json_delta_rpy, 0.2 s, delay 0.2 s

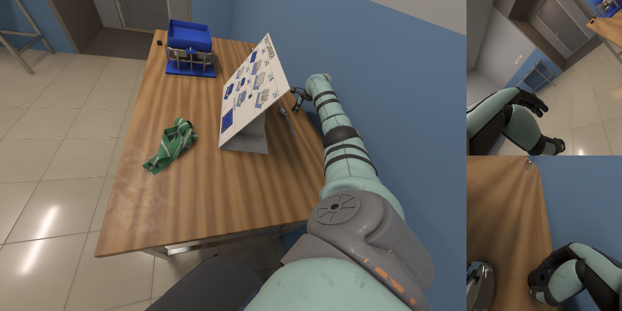R 499 -779 14, 0 0 -100, 51 -86 0, 24, tips 12 22 104, 18 59 105, 3 57 105. L 498 226 102, 34 3 -94, -94 -8 -34, 48, tips 13 -9 104, 17 -69 105, 3 -70 105. Base. Head -38 40. Camera 206 -54 445, 39 -47 -79, -59 -79 18

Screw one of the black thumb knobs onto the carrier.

{"right": {"position": {"x": -0.2, "y": -0.2, "z": 9.2}, "grip": 0.11}}
